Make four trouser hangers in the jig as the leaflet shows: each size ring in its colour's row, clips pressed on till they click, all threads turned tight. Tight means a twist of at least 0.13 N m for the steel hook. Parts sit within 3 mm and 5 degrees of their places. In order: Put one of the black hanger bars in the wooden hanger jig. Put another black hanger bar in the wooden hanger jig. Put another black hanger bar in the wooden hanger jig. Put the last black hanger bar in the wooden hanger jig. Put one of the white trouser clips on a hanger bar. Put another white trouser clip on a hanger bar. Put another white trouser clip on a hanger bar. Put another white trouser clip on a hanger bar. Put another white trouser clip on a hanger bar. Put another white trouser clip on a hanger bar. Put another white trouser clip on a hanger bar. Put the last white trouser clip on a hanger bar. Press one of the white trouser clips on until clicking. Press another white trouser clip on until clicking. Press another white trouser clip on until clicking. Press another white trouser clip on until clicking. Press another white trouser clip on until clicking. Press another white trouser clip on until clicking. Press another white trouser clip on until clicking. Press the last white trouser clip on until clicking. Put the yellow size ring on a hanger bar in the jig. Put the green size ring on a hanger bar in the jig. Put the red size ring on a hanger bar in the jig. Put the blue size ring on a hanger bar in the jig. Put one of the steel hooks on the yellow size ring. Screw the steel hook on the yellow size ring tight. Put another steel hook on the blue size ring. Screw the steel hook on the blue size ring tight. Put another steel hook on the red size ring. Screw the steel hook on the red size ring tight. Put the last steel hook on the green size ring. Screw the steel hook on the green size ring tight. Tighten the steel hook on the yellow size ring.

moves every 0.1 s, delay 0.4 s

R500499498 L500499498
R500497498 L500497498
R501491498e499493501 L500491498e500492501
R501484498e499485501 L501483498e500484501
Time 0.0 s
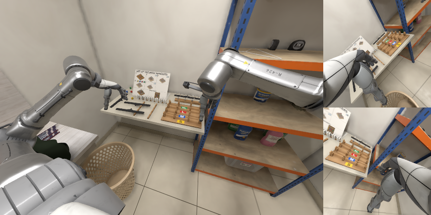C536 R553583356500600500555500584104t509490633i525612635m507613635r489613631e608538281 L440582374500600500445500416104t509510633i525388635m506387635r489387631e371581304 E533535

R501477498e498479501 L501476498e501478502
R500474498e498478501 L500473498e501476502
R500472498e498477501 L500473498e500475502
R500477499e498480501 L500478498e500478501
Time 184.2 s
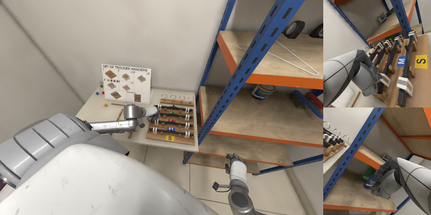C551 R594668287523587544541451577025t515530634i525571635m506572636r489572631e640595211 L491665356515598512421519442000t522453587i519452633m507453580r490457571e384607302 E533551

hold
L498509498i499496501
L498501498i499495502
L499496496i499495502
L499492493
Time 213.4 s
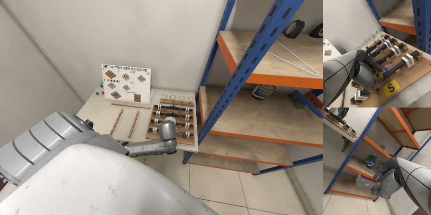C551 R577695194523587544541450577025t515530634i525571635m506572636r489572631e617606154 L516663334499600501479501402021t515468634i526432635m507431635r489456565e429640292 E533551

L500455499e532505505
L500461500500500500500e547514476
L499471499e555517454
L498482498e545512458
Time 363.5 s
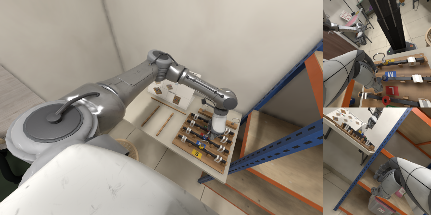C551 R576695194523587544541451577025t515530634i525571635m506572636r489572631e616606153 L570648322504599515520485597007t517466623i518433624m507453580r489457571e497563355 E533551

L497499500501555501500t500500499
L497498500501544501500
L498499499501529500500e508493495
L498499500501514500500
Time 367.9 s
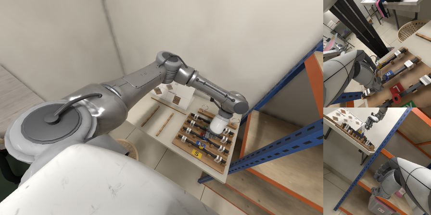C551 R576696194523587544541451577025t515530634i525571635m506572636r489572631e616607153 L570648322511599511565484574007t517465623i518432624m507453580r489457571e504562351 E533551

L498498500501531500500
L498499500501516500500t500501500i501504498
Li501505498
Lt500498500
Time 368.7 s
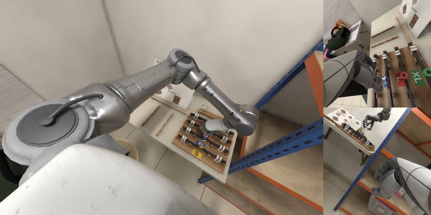C551 R576695194523587544541451577025t515530634i525571635m506572636r489572631e616606153 L570648321515599497597485482007t517465622i518431624m507453580r489457571e515558345 E533551

L499496500500469500500t499501500i500501500m500500497r500500497
L499492500500471500500t499504501i499497502m500500497r500500497
L499487499500478500500t498505502i499496502m500500497r500499497
L499482499500479500500t499504501i499496501m500500497
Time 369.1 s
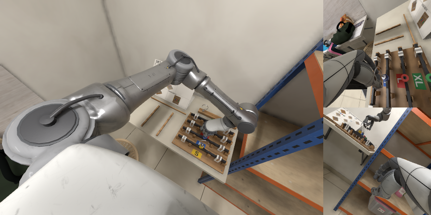C551 R576695194523587544541450577025t515530634i525571635m506572636r489572631e616606153 L569648321515599499599485498000t519456620i520441620m507453576r489456568e514559345 E533551

L499480499500471499500t499503501m500499499r500499499e491490508
L500482499500461499500t500503501i500498501m500500508r500501507e485490511
L500486500499454500500t499504501i499497501r500501506e480493513
L499491500499450500500r500501506
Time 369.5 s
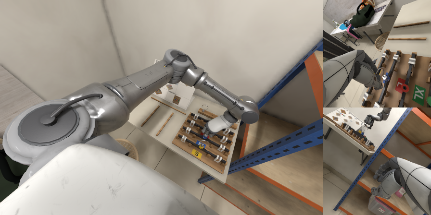C551 R576695194523587544541451577025t515530634i525571635m506572636r489572631e616606153 L570644321514599506592485536000t518460621i519438623m507453572r489456564e512559347 E533551

L499495501499448500500
L499498501499455499500m500500501e474499513
L499499500499473499500
L499499499499488499500
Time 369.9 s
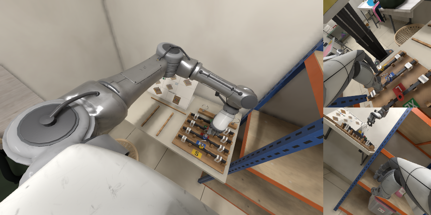C551 R576695194523587544541451577025t515530634i525571635m506572636r489572631e616606153 L570637322508599513556485582005t517464622i518434623m507453579r489457569e505554352 E533551

hold
hold
L498500500
hold
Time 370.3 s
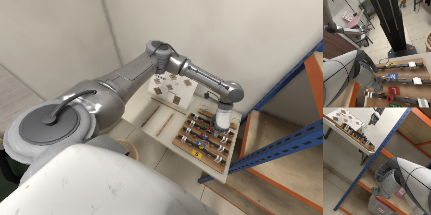C551 R576696194523587544541450577025t515530634i525571635m506572636r489572631e616607153 L570637322501599515506485599007t517466622i518433624m507453580r489457571e496554357 E533551

hold
hold
L500496504500495500500
L501493509499489500500
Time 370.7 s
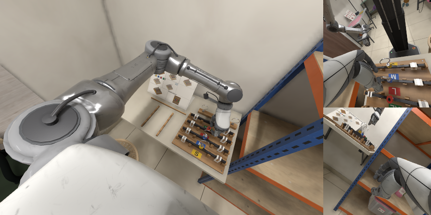C551 R576696194523587544541451577025t515530634i525571635m506572636r489572631e616607153 L570637322501599514504486599007t517466622i518433624m507453580r489457571e494554357 E533551

L502493514497484499500
L503497517496481499500
L504501523496474499500e484500506
L505503527495468499500
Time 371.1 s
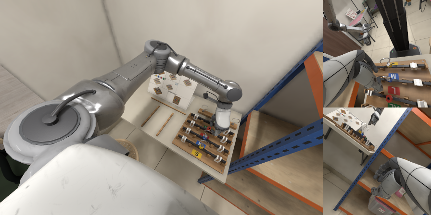C551 R576696194523587544541450576025t515530634i525571635m506572636r489572631e616607153 L570637323500599514499486599007t517466622i518433624m507453580r489457571e494554357 E533551

L506504530494465499500
L506506531494464499500
L505508532494463498500e481501505
L505509533495463498500e484497504
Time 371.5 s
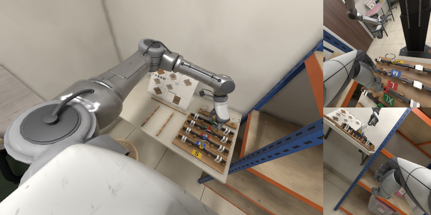C551 R576695194523587544541451577025t515530634i525571635m506572636r489572631e616606153 L572635331497600508466491594007t517466622i518433624m507453580r489457571e488553360 E533551

L506510532495463498500e488497503
L506510531495463499500e493494502
L505510531495464499500e500487500
L505509530495465498500e499493501
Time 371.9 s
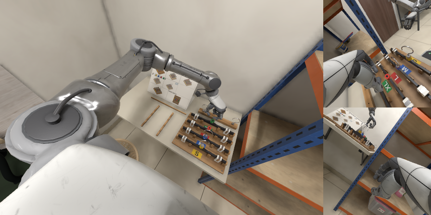C551 R576695194523587544541450577025t515530634i525571635m506572636r489572631e616606153 L575638344497600497423499564007t517466622i518433624m507453580r489457571e480555362 E533551

L505509528495465498500e489521501
L504512528494464498500
L505509532495463498500
L504512532495462498500
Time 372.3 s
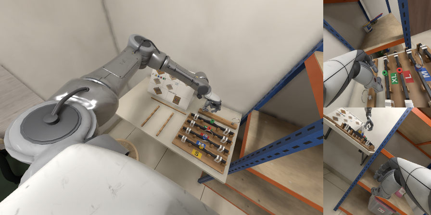C551 R576696194523587544541450576025t515530634i525571635m506572636r489572631e616607153 L579644358501599488401503515007t517466622i518433624m507453580r489457571e477553363 E533551

L505510529496465498500
L504509525497469498500
L504508522497472499500
L503508519497475499500
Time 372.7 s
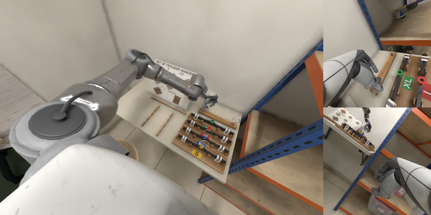C551 R576695194523587544541451577025t515530634i525571635m506572636r489572631e616606153 L582647370510598482407503462007t517466622i518433624m507453580r489457571e471565362 E533551

L502511514498481499500e511517491
L501515509499488499500
L500511505500493500500
hold
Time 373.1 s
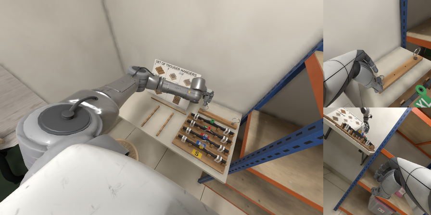C551 R576695194523587544541451577025t515530634i525571635m506572636r489572631e616606153 L584651381520596482433500426007t517466622i518433624m507453580r489457571e470581358 E533551

hold
hold
L498509500
L498517501501500499500
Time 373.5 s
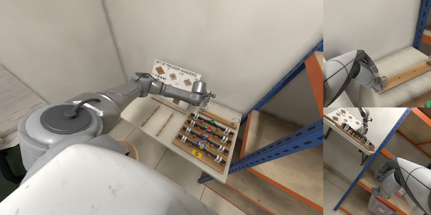C551 R576695194523587544541451577025t515530634i525571635m506572636r489572631e616607153 L585657385523596484446499416007t517466622i518433624m507453580r489457571e474587355 E533551

L498514501
L499505500
hold
L499499499
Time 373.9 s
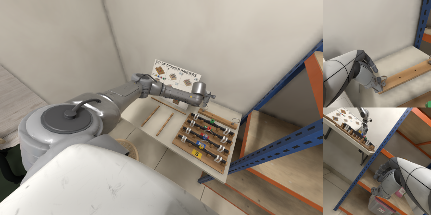C551 R576695194523587544541450577025t515530634i525571635m506572636r489572631e616606153 L585659385523596484446499416007t517466622i518433624m507453580r489457571e474588354 E533551

hold
hold
hold
L498499500500501500500t501496500i501503500
Lt501495500i501505500
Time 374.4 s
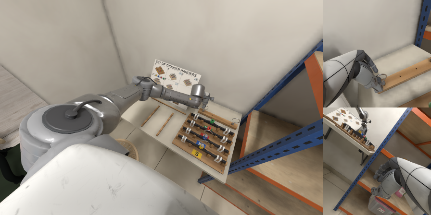C551 R576695194523587544541450577025t515530634i525571635m506572636r489572631e616606153 L585662385523596485446500416007t517466622i518433624m507453580r489457571e474591353 E533551

Lt501495500
Lt501495500i500505500
Lt501495500i500505500
Lt501495500i500505500
Lt501495500i501505500
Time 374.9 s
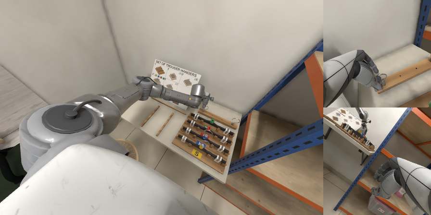C551 R576695194523587544541451577025t515530634i525571635m506572636r489572631e616606153 L585662385523596485445500417001t518462623i519436624m507453580r489457571e474591353 E533551

Lt500497498i500503498
L499499499500499500500t500496498i501504497m500500498r500499498
L499498499t501494498i501506497m500500497r500500497
L499490499m500500497r500500497
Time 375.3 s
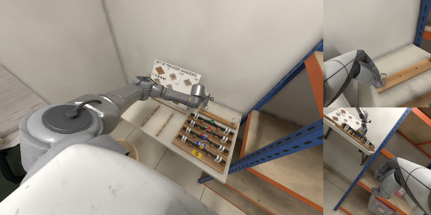C551 R576695194523587544541451577025t515530634i525571635m506572636r489572631e616606153 L585662385523596485445500417000t518457623i519441624m507453580r489457571e474591353 E533551

L498481499500501500500m500500497r500500497
L497479495500503500500t501493497i501505497m500500497
L497483490500505500500t501492497i501507497m500500497r500499498
L497486488500507500500t501491496m500500497r500499498
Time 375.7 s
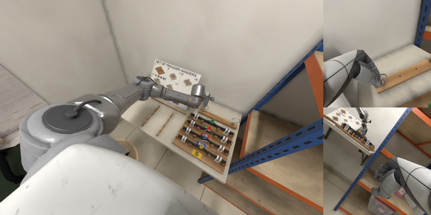C551 R576695194523587544541451577025t515530634i525571635m506572636r489572631e616606153 L585661385523596485446500416000t519456622i520443623m507453578r489456569e474591353 E533551

L498486485500509500500t501490496i502508496m500500497r500499498e495486507
L497484480500512500500t501490495i502509495r500499497e493483508
L495480473500515500500t501489495m500499498e491480509
L494476464500520500500t501488494i501510494m500499498r500499498e490475510
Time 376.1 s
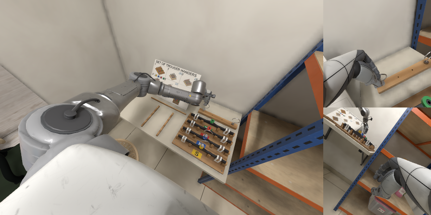C551 R576695194523587544541450577025t515530634i525571635m506572636r489572631e616607153 L584654382522596484441500419000t519455623i519443624m507453574r489456566e472587355 E533551

L493475456499524500500t501487494i501511494m500499498r500499498e492471510
L493478452499527500500e496469509
L493484450500529500500t501487494m500500498e501468508
L493490450499529500500e506470506
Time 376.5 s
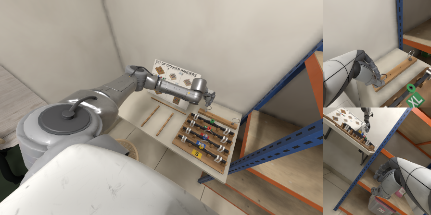C551 R576695194523587544541451577025t515530634i525571635m506572636r489572631e616606153 L583647372519596481427501432000t519455623i520443624m507452571r489455563e468580358 E533551

L493495451499527500500
L494498460499522500500
L495499471499517501500
L497498484499510501500
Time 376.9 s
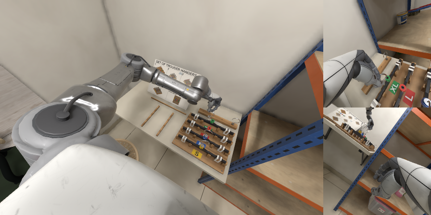C551 R576695194523587544541450577025t515530634i525571635m506572636r489572631e616606153 L581639352510596476406501465000t519455623i519443624m507452569r489454561e466568362 E533551

hold
hold
L498500500
hold
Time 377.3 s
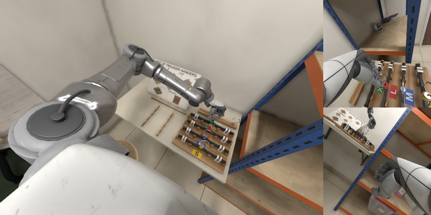C551 R576695194523587544541450577025t515530634i525571635m506572636r489572631e616606153 L579638337502596473400500494000t519455623i519443624m507452568r489454561e469560363 E533551

hold
hold
Lt501487494r500500499
Lt501487493
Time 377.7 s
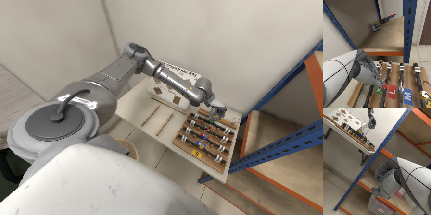C551 R576695194523587544541451577025t515530634i525571635m506572636r489572631e616606153 L578638337501596473400500495000t519455623i519443624m507452568r489454561e471559363 E533551

Lt501487493
Lt501487493
Lt501487493
Lt501487493
Lt501487493
Lt501487493
L499499499t501487493
L501500498t501487493
L502502498t501487493
L501504499t501487493
L499504500t501487493
L498503500t501487493
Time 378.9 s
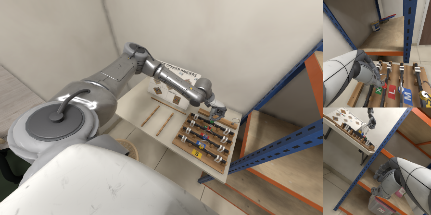C551 R576695194523587544541451577025t515530634i525571635m506572636r489572631e616606153 L578638336501596473400500495000t519455623i519443624m507452568r489454560e471559363 E533551

L498502500t502487493
L498502499t502487493
L499502499t502487493
Lt502487493
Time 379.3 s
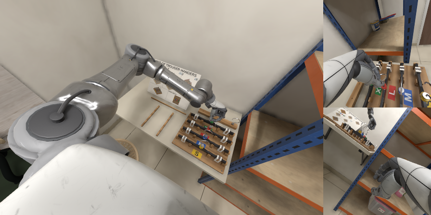C551 R576695194523587544541451577025t515530634i525571635m506572636r489572631e616606153 L579640336501596472400500495000t519455623i519443624m507452568r489454560e472560363 E533551

L499501500t502487493
L498501500t502487494
Lt502487494
Lt502487493
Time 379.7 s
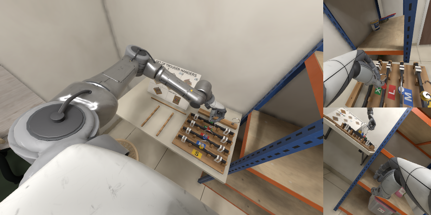C551 R576695194523587544541451577025t515530634i525571635m506572636r489572631e616606153 L579641336501596473400500495000t519455623i519443624m507452568r489454560e472561363 E533551

Lt502487493
hold
hold
L499500499t501493497i501505498
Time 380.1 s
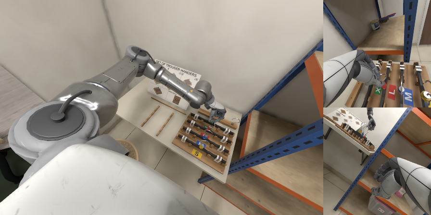C551 R576695194523587544541451577025t515530634i525571635m506572636r489572631e616606153 L579642336501596473400500495000t519455623i519443624m507452568r489454560e472562363 E533551

Lt500501500i500501500
L498500499501500500500i500499500
L498501500503502501500t500501500
L499504499508506503500t500501500i500498500
L501507498513510506500t500502500i500498500
L501510498517514508500t499505500i499495500m500500501r500501501
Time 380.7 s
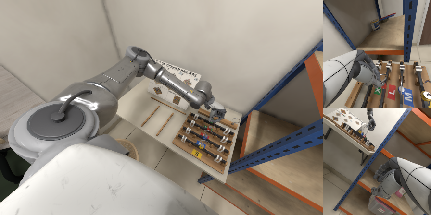C551 R576695194523587544541451577025t515530634i525571635m506572636r489572631e616606153 L579642336501596473400500495000t518456623i519443624m507452568r489454560e472562363 E533551

L501513497519517508500t499509499i499491499m500501506r500502505
L500508498513521505500t499508499i499491500r500503507e528479494
L499501499505525502500t499504499i499495500m499500507r500502507
L498498500501531500500i500499500m499500506r500501506
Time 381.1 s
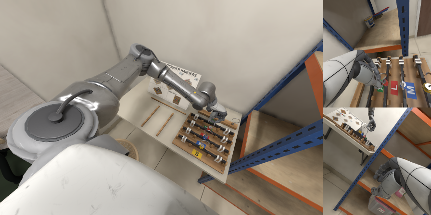C551 R576695194523587544541450577025t515530634i525571635m506572636r489572631e616606153 L580645336493599487400494506000t518459623i519441624m507452568r489454560e477560362 E533551

L499498500501535500500i500501500m500500505r500500504e517494494
L499498499500538500500e507520496
L498499497500545501500m500500502
L498500497500550501500
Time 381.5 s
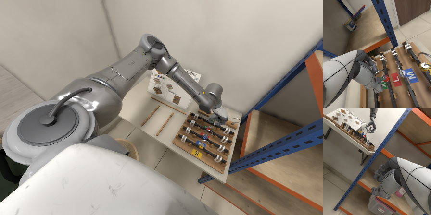C551 R576695194523587544541451577025t515530634i525571635m506572636r489572631e616606153 L579647337486599506408485537008t517466622i518432624m507453576r489457568e488551360 E533551

L499499497500553501500
L498499498500554501500e533516481
L497499498500555501500
L497499498500555501500e536505477
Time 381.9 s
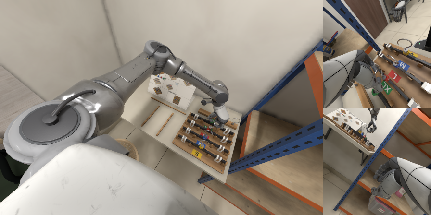C551 R576695194523587544541451577025t515530634i525571635m506572636r489572631e616606153 L580648337492599514446484583007t517466622i518433624m507453580r489457571e493555358 E533551

L497499499501555501500t500499501
L498499500501555501500e530499478
L497499500501555501500
L497499500502553501500
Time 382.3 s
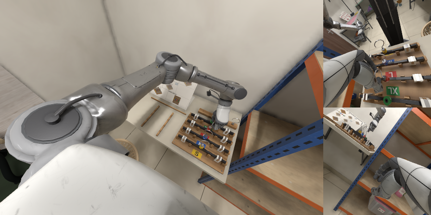C551 R576695194523587544541451577025t515530634i525571635m506572636r489572631e616606153 L580648336505599514522485596007t517466622i518433624m507453580r489457571e504562351 E533551

L498499500502544500500e512495491
L498499501502530500500
L498496501501505500500i500501500
L499493500501481500500t500500499
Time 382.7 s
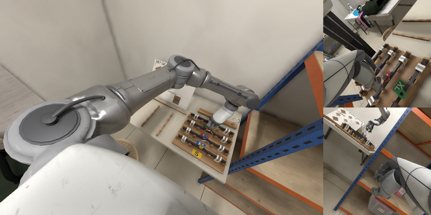C551 R576695194523587544541451577025t515530634i525571635m506572636r489572631e616606153 L579648336514599506585485551006t517465623i518433624m507453580r489457571e515562344 E533551

L499489500500459500500e493499506
L499487500500446500500e487497511
L500487501500441500500t500501500e481496515
L500489500499439500500e473496519
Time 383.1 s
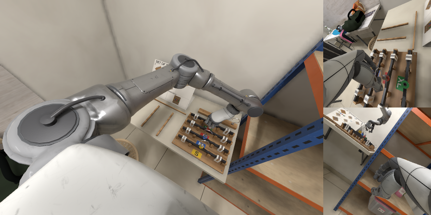C551 R576695194523587544541450576025t515530634i525571635m506572636r489572631e616607153 L579647336515599504595484526006t517465623i518433624m507453580r489457571e518561342 E533551

L499494500499439499500e467496522
L499497501499439499500e464495522
L499498502499439499500
L499499501499440498500e465484518
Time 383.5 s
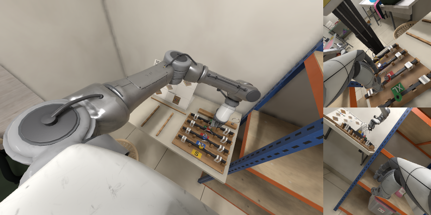C551 R576695194523587544541450577025t515530634i525571635m506572636r489572631e615607153 L580643336508599514550484585006t517465622i518433624m507453580r489457571e512559347 E533551

L498499501499447498500
L498498501500453498500
L498499501500456499500
Re501500502 L498500499499459499500e484499506
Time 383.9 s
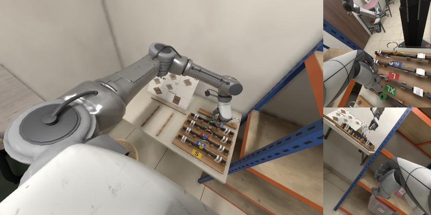C551 R576695194523587544541451577025t515530634i525571635m506572636r489572631e616606153 L580641337494599515464484592007t517466622i518433624m507453580r489457571e498556355 E533551

L498500498499460498500e474535507
L497501499500457498500e469556505
L497502502501449499500e480558498
L497506502501446499500
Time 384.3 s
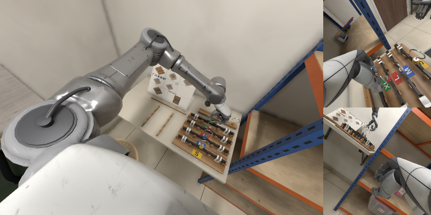C551 R576695194523587544541450576025t515530634i525571635m506572636r489572631e616606153 L580641337486599508413484547007t517466622i518433624m507453580r489457571e490546359 E533551

L499513500501455498500
L499518499501472498500
L499513499501498499500
L499504500501523500500e499487504
